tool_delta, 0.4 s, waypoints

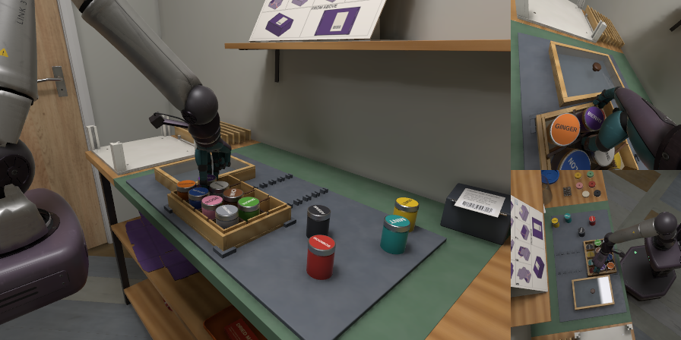R -120 321 737, -2 100 -3, 9 3 99, 69, tips 15 5 124, 23 89 126, 7 89 125, -10 42 64, -22 40 57. Base. Camera 394, 0 37 93, 100 1 0

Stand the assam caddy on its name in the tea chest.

R478488459500500500499t500500500i500500500m500501500r500499501l500500502 B500500500
